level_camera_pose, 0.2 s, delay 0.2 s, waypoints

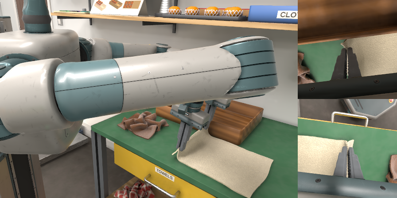R 133 471 738, -12 99 10, -75 -16 65, 5. L 260 464 897, -13 99 10, 75 16 -65, 4. Base. Camera 529, 1 36 93, 100 -3 0
R533618434488599510425484565005 L565616474487599510575516435004 B500500500

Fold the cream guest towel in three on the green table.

R537616431483597515426477564004 L570614470482597514574523436004
